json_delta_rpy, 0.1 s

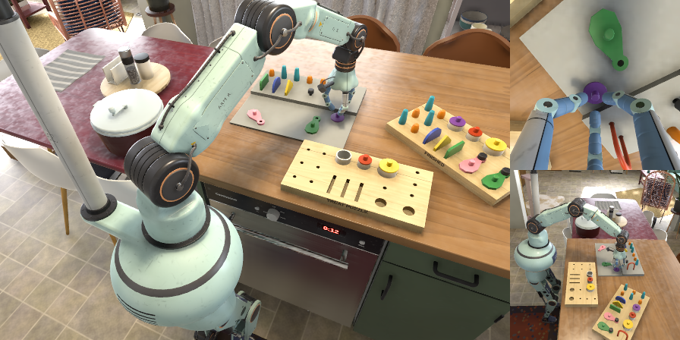R 597 -214 976, 0 0 -100, 85 53 0, 26, tips 0 -21 146, 18 11 146, -18 11 146. Base. Camera -344 -430 1690, 59 35 -73, 45 -89 -6

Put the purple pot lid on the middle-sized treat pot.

{"arm": {"position": {"x": 0.5, "y": 0.0, "z": -0.5}, "grip": 0.19}}
